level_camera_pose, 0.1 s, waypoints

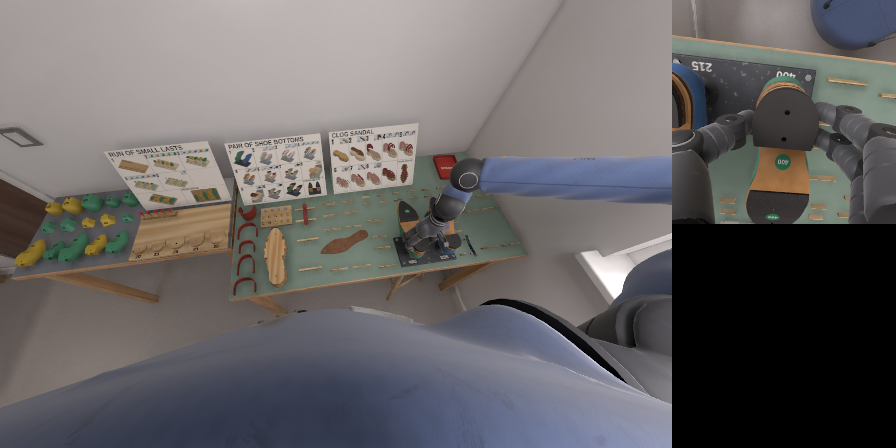R 325 806 365, -1 100 -1, -98 -1 -20, 54, tips 0 -38 176, 15 38 178, -15 38 178. Base. Camera 943, 0 87 49, 100 0 0
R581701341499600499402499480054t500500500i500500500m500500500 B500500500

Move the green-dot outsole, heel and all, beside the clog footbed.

R581703341499600500402499480039t500530490i500474493m500475494 B500501500
